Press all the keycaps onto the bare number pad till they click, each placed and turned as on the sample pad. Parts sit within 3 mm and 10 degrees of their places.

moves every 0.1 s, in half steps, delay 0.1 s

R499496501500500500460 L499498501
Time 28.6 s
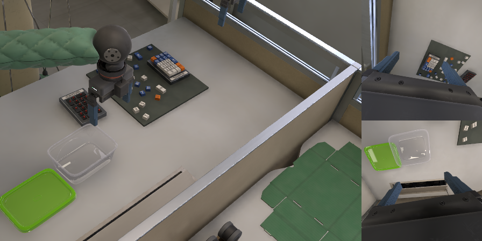C546 R479711453500600500561500579110e353670450 L567704568500600500439500421110e551663694

R504504515500506500460 L499498501
R515518537500514500460
R526536565500522500460
R538552587500532500460
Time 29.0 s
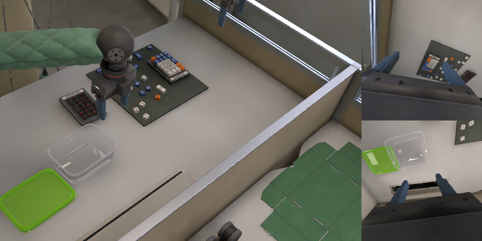C546 R481714458500600500567500574060e354671450 L567704568500600500439500421110e551663694

R542560600500538500475
R545560605500540500500
R545560605500540500500
R545560603499538499500
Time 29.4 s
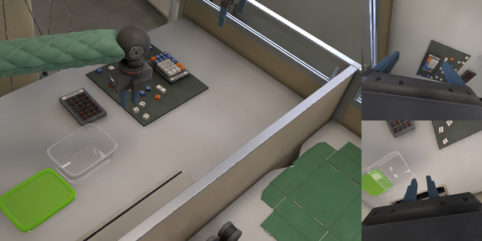C546 R491728479499600500585500553024e365678453 L567704568500600500439500421110e551663694

R545562605499540499500
R544562604501540499500
R543562603501540499500
R544560601500540500500
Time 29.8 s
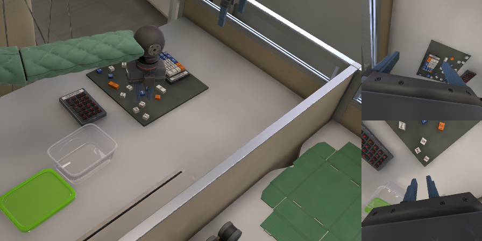C546 R502743504500600500598500522024e383691460 L567704569500600500439500421110e551663694

R544562604500540500500
R544560601499538499500
R537552589500532497500
R528538569501526499500
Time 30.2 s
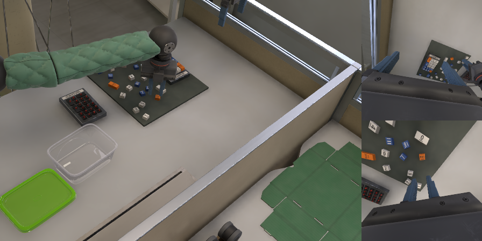C546 R511755523499600500600501497024e395699467 L567704569500600500439500421110e551663694

R513522541501516499500
R504508515
R499498501500502500500
hold
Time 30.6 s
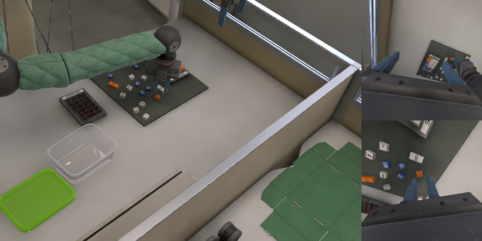C546 R514760530500600500599500487024e402704472 L567704569500600500439500421110e551663693

hold
R494502503
R489508509499498499500 L497496500
R489518509
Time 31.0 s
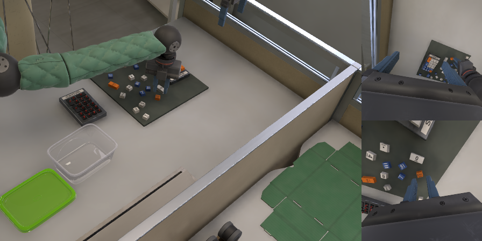C546 R513761532500600500599500487024e402704473 L567704569500600500439500421110e551663694

R493526504
R496530501
R497528500
R497518500
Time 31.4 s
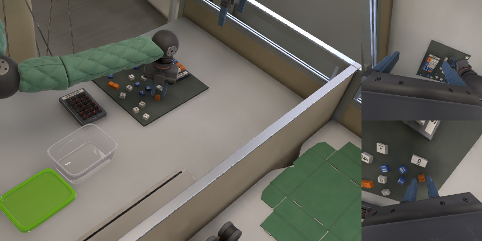C546 R513767532500600499599500488024e401707473 L567704569500600500439500421110e551663694

hold
R497498500
R497496500500500500495
hold
hold
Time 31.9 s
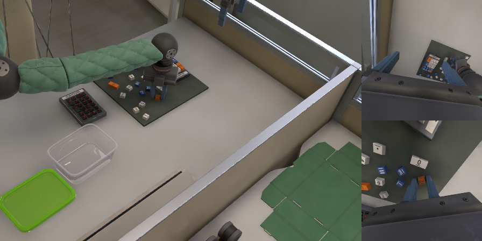C546 R513768532500600499599500488023e401707474 L567704569500600500439500421110e551663694

R499496499501500499495
hold
R497498500500500500495
hold
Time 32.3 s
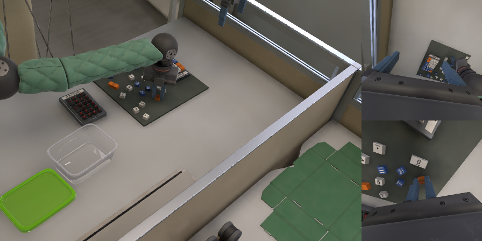C546 R513768532500600500599500488016e401708473 L567704569500600500439500421110e551663694

hold
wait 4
R497496500
R496494499
hold
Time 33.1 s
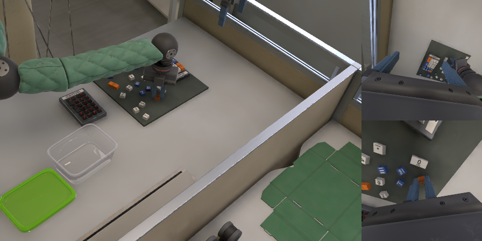C546 R513768532500600500599500488016e401707473 L567704569500600500439500421110e551663694

R497496500
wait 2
R497488500
R496472499500502500500
R481458490500524500500
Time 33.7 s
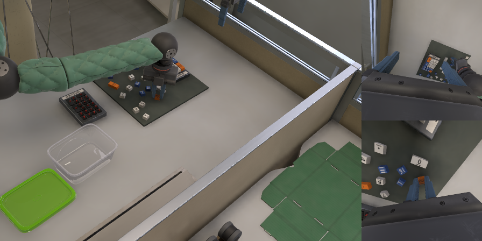C546 R512767532500600500599500487016e401706473 L567704569500600500439500421110e551663694

R459452479500556500500
R437462470500580500500
R429478464500592500500
R427492463500594500500
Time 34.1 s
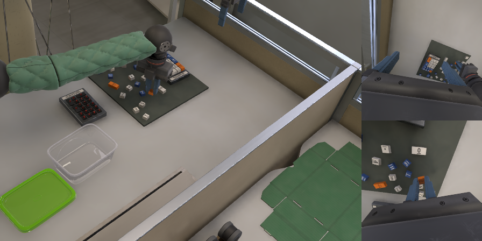C546 R503758527500600500584500446016e389707468 L567704569500600500439500421110e551663694

R430496463500596500500
R429498464500598500500
R430498466500596500500
R432498464500594500500
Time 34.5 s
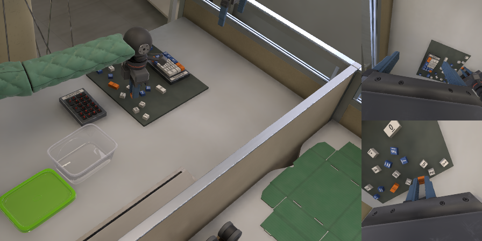C546 R488758519500600500527500404016e372712465 L567704569500600500439500421110e551663694

R429498461500596500500
R427500463501598501500
R429498464501594501500
R439500468499584501500
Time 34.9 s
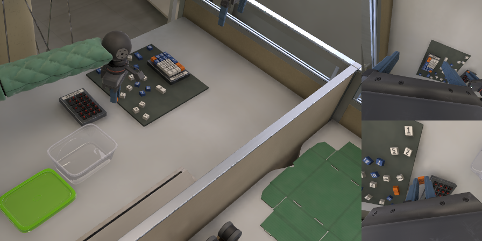C546 R473758511500600501457501410016e355716463 L567704569500600500439500421110e551663694

R453504477499564501500
R472506486500538500500
R489502495500516500500
R497498500
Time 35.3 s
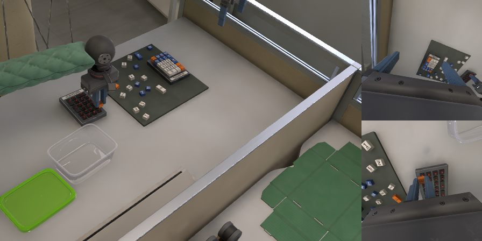C546 R465759507500600500425500434016e347717463 L567704569500600500439500421110e551663694

hold
hold
hold
R499496501
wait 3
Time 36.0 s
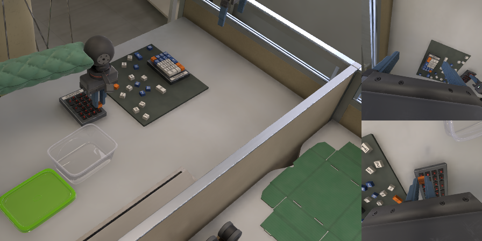C546 R465759507500600500425500434016e347717463 L567704569500600500439500421110e551663694

R501502501
R503508500
R501512499
R500514500
R499516501
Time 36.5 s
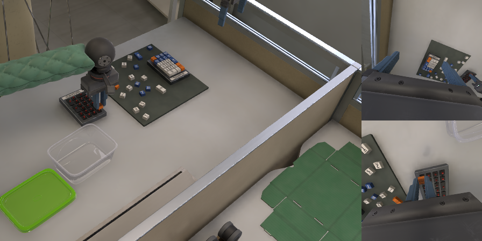C546 R466762506500600500425500434016e347718464 L567704569500600500439500421110e551663694

R499516501
R497518500
R497516500
R499506501
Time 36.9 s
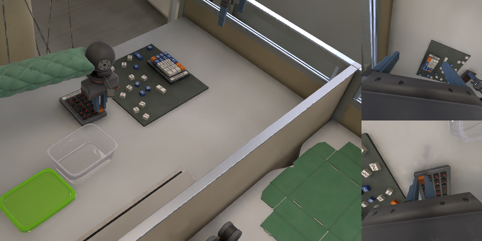C546 R465764507500600500425500434016e347719464 L567704569500600500439500421110e551663693

R499496501
R499494501
hold
hold
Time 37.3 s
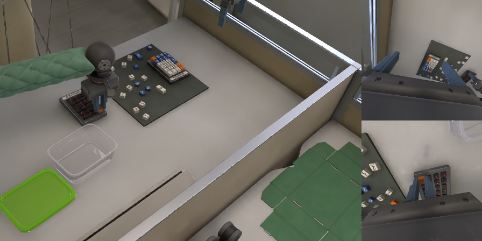C546 R465764507500600500425500434016e347719464 L567704568500600500439500421110e551663693

R497494500499500499510
R497494500500500500506
hold
R499496501
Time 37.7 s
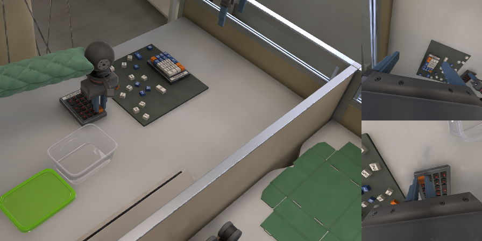C546 R465764506500600500425500434022e347719464 L567704569500600500439500421110e551663694

R499496501
R499486501
R507476507500504500503
R539480538500518500500
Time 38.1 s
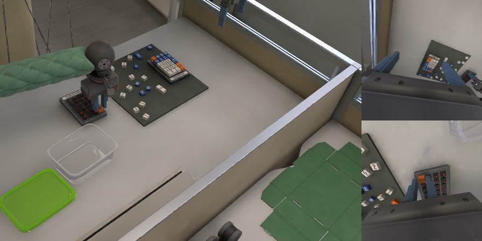C546 R465763507500600500425500434022e347719464 L567704569500600500439500421110e551663694

R573490571500534500500
R597496592500544500500
R605498599499548499500e639528546
R605506599499548499500e638510545
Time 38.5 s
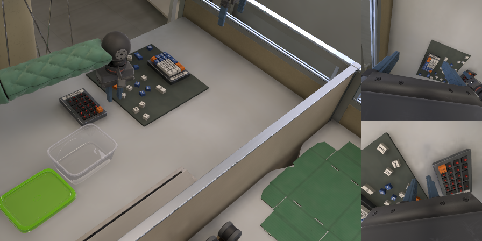C546 R482761522500600501410500456025e372726472 L567704569500600500439500421110e551663693

R596512593500546500500e625520558
R578514578500538500500
R555514556499528499500
R529508528500514497500
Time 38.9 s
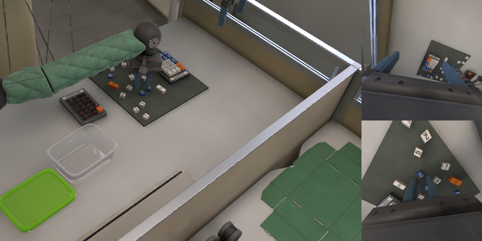C546 R501764540499600500401499486025e393730483 L567704569500600500439500421110e551663693

R509500508501504499500
hold
hold
R497498500
